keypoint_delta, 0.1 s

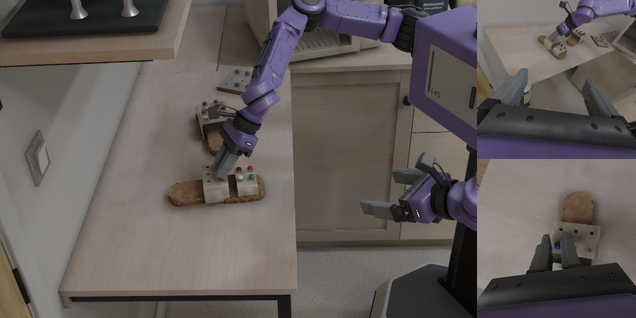R -113 926 1209, -53 82 -23, -39 0 92, 19. L 221 769 908, -64 38 66, 69 -9 72, 94. Camera 1024, -4 59 80, 100 7 0

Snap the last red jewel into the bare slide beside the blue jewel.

R502483525499500499497500513 L500500500500500501501500501
